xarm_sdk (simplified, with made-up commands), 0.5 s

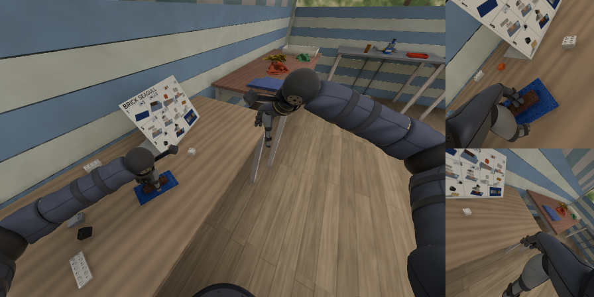R 545 -196 242, 0 0 -100, 100 0 0, 96, tips 15 -12 123, 21 106 124, 4 106 125, -13 107 122, -28 104 102. L 518 210 47, -11 -7 -99, -83 -55 14, 43, tips 15 -19 125, 24 -78 127, 7 -77 127, -10 -40 66, -22 -39 59. Base. Camera 130 -10 560, 74 -8 -67, -11 -99 0
right.set_servo_cartesian([545.3, -196.1, 242.3, 179.9, 0.0, 90.0])
right.set_gripper_position(850)
right.move_thumb(14.9, -12.0, 123.1)
right.move_index(21.1, 105.6, 124.2)
right.move_middle(3.9, 106.3, 125.3)
right.move_ring(-12.5, 106.7, 121.6)
right.move_little(-28.2, 104.3, 102.2)
left.set_servo_cartesian([517.9, 210.0, 47.1, 172.2, 0.0, -56.6])
left.set_gripper_position(382)
left.move_thumb(14.6, -19.2, 124.6)
left.move_index(24.2, -77.5, 126.6)
left.move_middle(6.8, -77.1, 127.0)
left.move_ring(-9.5, -40.1, 65.8)
left.move_little(-21.7, -39.2, 59.4)
base.move(0.0, 0.0, 0.0)

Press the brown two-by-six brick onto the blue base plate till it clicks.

right.set_servo_cartesian([547.3, -195.5, 241.6, 180.0, 0.0, 90.0])
left.set_servo_cartesian([515.7, 208.1, 56.8, 170.0, 0.0, -56.8])
left.set_gripper_position(457)
left.move_thumb(14.6, -17.1, 124.6)
left.move_index(24.2, -82.1, 125.9)
left.move_middle(7.5, -84.0, 129.2)
left.move_ring(-9.5, -39.9, 65.6)
left.move_little(-21.5, -39.3, 59.0)
